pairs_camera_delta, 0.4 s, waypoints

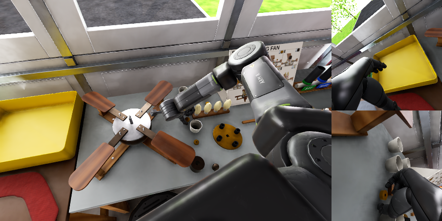R 112 42 768, 43 63 65, 24 -77 59, 26, tips 15 18 124, 15 75 125, 6 43 74, -10 40 66, -22 39 60. L -523 70 354, 0 61 79, 47 70 -54, 96, tips 15 12 123, 21 -106 124, 4 -106 125, -13 -107 122, -28 -104 102. Base. Head -28 52. Camera 650, 0 -61 -79

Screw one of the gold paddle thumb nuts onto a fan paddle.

R: position x=+0 y=-1 z=+0 rotation rx=+0.1 ry=+0.0 rz=+0.0 grip=-18 thumb thumb_x=+0 thumb_y=+11 thumb_z=+0 index index_x=+0 index_y=-12 index_z=+0 middle middle_x=+0 middle_y=+0 middle_z=+0 ring ring_x=+0 ring_y=+0 ring_z=+0 little little_x=+0 little_y=+0 little_z=+0 | L: position x=+0 y=+0 z=+0 | head pan=+0.1 tilt=-0.1
